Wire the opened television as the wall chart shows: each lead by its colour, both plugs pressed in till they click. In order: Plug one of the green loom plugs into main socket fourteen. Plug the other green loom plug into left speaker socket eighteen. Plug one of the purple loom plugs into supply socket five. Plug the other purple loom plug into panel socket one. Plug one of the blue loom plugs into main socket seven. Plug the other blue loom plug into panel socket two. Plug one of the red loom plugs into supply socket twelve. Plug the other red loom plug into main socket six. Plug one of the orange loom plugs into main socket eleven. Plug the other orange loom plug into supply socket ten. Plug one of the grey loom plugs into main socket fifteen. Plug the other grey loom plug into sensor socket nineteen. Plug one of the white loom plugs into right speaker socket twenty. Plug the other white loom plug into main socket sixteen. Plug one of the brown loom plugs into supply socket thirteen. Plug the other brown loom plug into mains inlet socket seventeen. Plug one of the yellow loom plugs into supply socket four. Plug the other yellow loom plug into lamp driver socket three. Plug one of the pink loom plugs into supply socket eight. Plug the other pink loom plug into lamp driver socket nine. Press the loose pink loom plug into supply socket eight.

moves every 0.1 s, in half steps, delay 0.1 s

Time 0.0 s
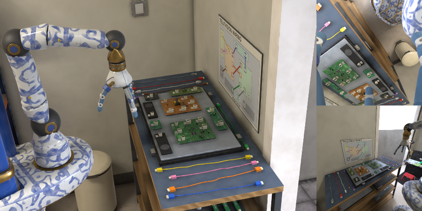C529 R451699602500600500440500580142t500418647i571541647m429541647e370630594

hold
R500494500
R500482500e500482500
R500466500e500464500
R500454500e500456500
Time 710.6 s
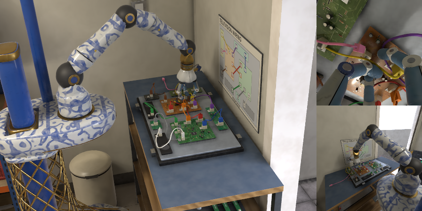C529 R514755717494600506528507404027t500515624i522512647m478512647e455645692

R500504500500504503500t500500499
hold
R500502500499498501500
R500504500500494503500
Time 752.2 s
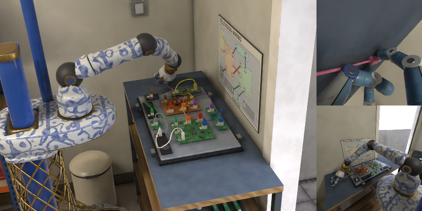C529 R487765783476573564475432569035t500528602i521512647m479512647e472673683

Ri489494498m512493497
Ri488493497m512492496
Ri489493496m512491495
Ri487492495m513490494
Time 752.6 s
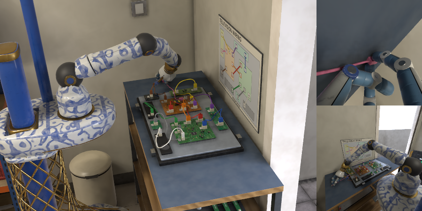C529 R487765783476573564475432569021t500528603i512507648m489507648e472673683

R500504500499500499500m513490493
hold
hold
Rt500500499m513493492
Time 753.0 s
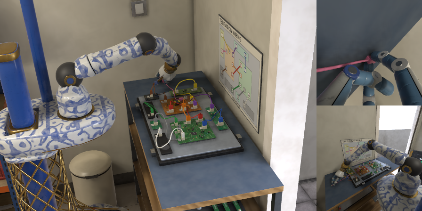C529 R487764784476573564474432568019t500528603i511505649m490505648e472672683

Rt500500498
R501504499t500500499m513493493
R501492499
R501478499t500500501
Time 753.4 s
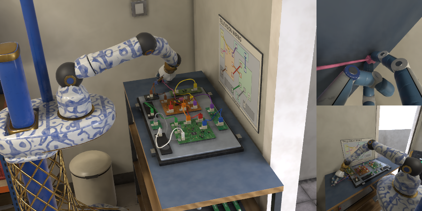C529 R487764784476573564475432569018t500528601i511505649m490504648e472672683

R500468500
R500466500
R499480499
hold
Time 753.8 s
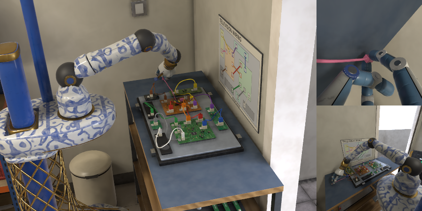C529 R487758783476573564474432569017t500528602i511501649m490500647e471668683

hold
hold
R501490496
R504476490
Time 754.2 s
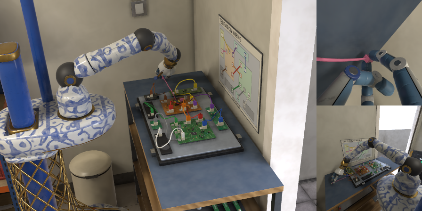C529 R487757783476573563474432569017t500528602i511501649m490500647e471666682

R506458481497500500500
R510438471496500499500
R511418461494500497500
R515402454494500497500
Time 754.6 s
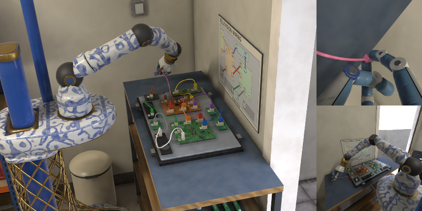C529 R488749779477575562474433570017t500528602i511501649m490500647e469660679

R516392450493500499500
R516388450491500498500
R515384448491498498500
R516384447493498499500
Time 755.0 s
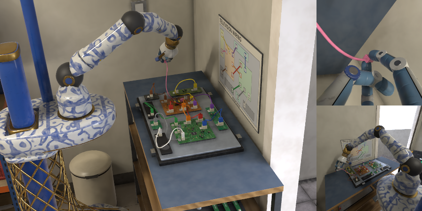C529 R492723767479579558473439574017t500528602i511501649m490500647e458639670

R519384447493498499500
R518386448493498499500
R516386450493500499500
R518384448491500498500
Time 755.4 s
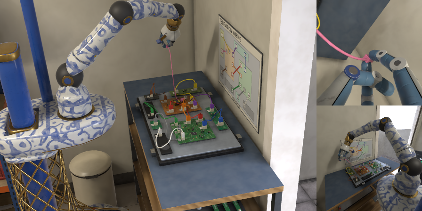C529 R496698755481582554471443577017t500528602i511501649m491499647e450630665

R516388447491498498500
R516396453493498499500
R515410460494500500500
R510428468494500500500
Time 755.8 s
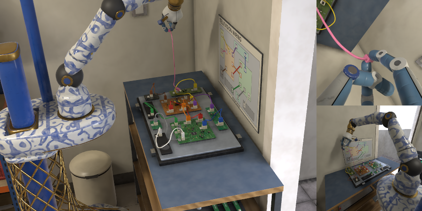C529 R500674744483585549470448580017t500528602i511501649m491499647e445626665

R506452478
R505474486
R504488493
hold
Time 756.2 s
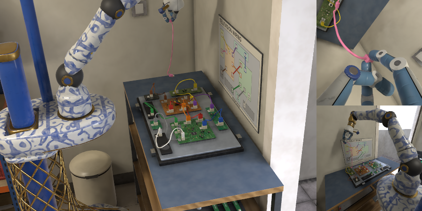C529 R501665740482586547470449581017t500528602i511501649m491499647e446626665

hold
hold
R500498500
hold
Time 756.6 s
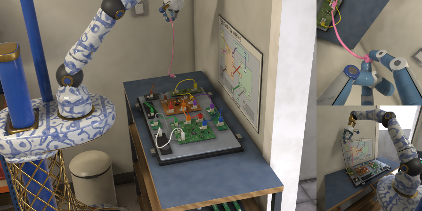C529 R501665740482586547470449581017t500528602i511501649m491499647e446626665

hold
R496500499497502500500
R492500500497504500500
R480498501497510500500
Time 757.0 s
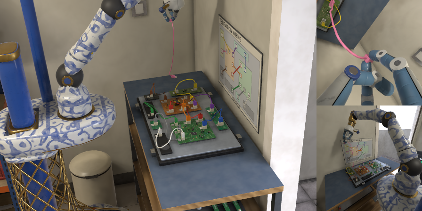C529 R501665740482587547470450581017t500528602i511501649m491499647e445626665

R469498501494516500500
R456498500493522499500
R446498502492526500500
R439498504490534502500
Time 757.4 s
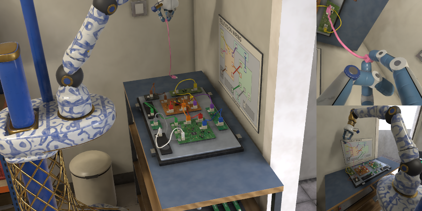C529 R493665740489589545482454587017t500528602i511501649m491499647e432618664

R436498504489540500500
R432498506487546502500
R432498509486550503500
R436498514485556505500
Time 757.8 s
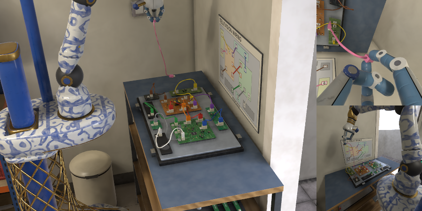C529 R481665741500592540508461592017t500528602i511501649m491499647e418612665

R441498517483560506500
R453498519485562508500
R463500520486560509500
R474500522488562510500
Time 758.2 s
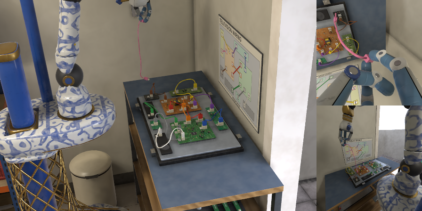C529 R468665744511596526549472583017t500528602i511501649m490499647e407609667

R484500526489562512500
R491500527489562515500
R495500526491560513500
R497500524492562514500
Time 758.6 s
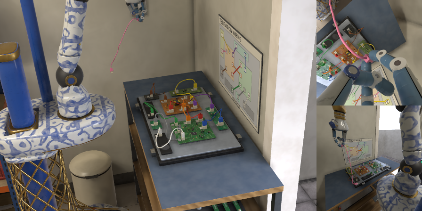C529 R463665750509599510587487548017t500528602i511501649m491499647e417613675

R497500524495562514500
R500500524499562516500
R502500521499562516500
R505502521501562517500
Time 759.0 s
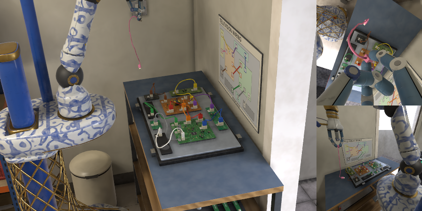C529 R463665754502600505600497509017t500528602i511501649m491499647e423616681

R508506524502560515500
R517512523505560515500
R524518524508560512500
R535526527509560511500
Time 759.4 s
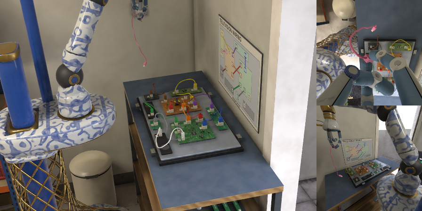C529 R465666759492599507592510463017t500528602i511501649m491499647e428620687

R542532531510560512500
R548538533510556512500
R554544533510554509500
R554544533510548507500e530524506
